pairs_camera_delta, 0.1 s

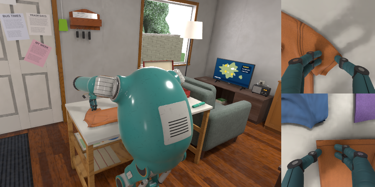R -121 106 1618, -6 94 34, 55 31 -77, 32, tips 0 -25 145, 12 24 146, -12 24 146. L -409 123 1522, -7 93 35, -56 -33 76, 32, tips 0 25 145, 12 -24 146, -12 -24 146. Base. Camera 684, 6 -94 -34

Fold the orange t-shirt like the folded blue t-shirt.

R: position x=+0 y=+3 z=+1 grip=+1 thumb thumb_x=+0 thumb_y=+0 thumb_z=+0 index index_x=+0 index_y=+0 index_z=+0 middle middle_x=+0 middle_y=+0 middle_z=+0 | L: position x=+0 y=+3 z=+1 grip=+1 thumb thumb_x=+0 thumb_y=+0 thumb_z=+0 index index_x=+0 index_y=+0 index_z=+0 middle middle_x=+0 middle_y=-1 middle_z=+0 | base forward=+0 left=+0 turn_left=+0.0
